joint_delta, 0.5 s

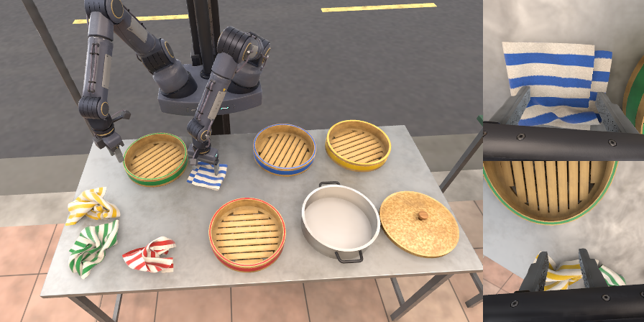R joints -5 31 -27 96 -7 49 33, 468 -346 931, 0 0 -100, 74 68 0, 40. L joints -29 67 -2 92 -28 34 28, 440 -39 779, 0 -1 -100, -41 -91 1, 88. Torso joints 531. Base. Camera 1286 64 1796, -65 4 -76, 8 100 -2

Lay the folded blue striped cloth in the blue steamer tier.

L532456478522518505515456 B500500500
